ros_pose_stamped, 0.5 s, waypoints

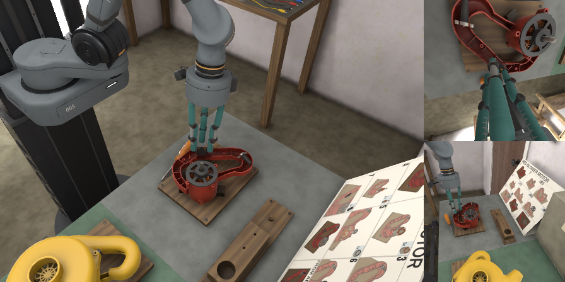R 461 142 73, 3 -17 -98, 65 -74 15, 32. Camera 825 -267 670, -43 53 -73, 77 64 2
pose: {position: {x: 0.4609, y: 0.1422, z: 0.0731}, orientation: {x: 0.934, y: 0.346, z: -0.013, w: 0.086}}
gripper: {position: 0.0320}

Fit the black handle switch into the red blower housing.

pose: {position: {x: 0.4604, y: 0.1456, z: 0.0707}, orientation: {x: 0.936, y: 0.346, z: -0.011, w: 0.065}}
gripper: {position: 0.0262}
